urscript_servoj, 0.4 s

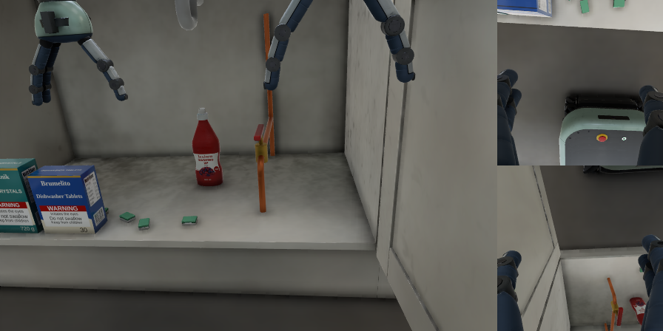R joints 13 62 4 0 -62 -103, 413 -254 548, 0 0 -100, 0 100 0, 126, tips 0 -75 146, 12 74 147, -12 74 147. L joints -1 65 160 0 -65 91, 577 165 509, 0 0 -100, 0 -100 0, 126, tips 0 75 145, 12 -74 147, -12 -74 147. Torso joints 485. Camera -21 -210 611, 92 14 -37, 12 -99 -7
servoj([0.2262, 1.0744, 0.004, -0.0003, -1.0771, -1.7968]) # right
rq_move(0) # right
set_thumb([0.000, -0.075, 0.146]) # right
set_index([0.012, 0.074, 0.147]) # right
set_middle([-0.012, 0.074, 0.147]) # right
servoj([-0.0093, 1.1416, 0.160, -0.0003, -1.1416, 1.5800]) # left
rq_move(0) # left
set_thumb([0.000, 0.075, 0.145]) # left
set_index([0.012, -0.074, 0.147]) # left
set_middle([-0.012, -0.074, 0.147]) # left
set_torso([0.485])

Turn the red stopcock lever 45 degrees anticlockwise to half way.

servoj([0.2267, 1.0646, 0.006, 0.0001, -1.0672, -1.7972]) # right
servoj([-0.0095, 1.1343, 0.162, -0.0001, -1.1343, 1.5798]) # left
set_torso([0.455])
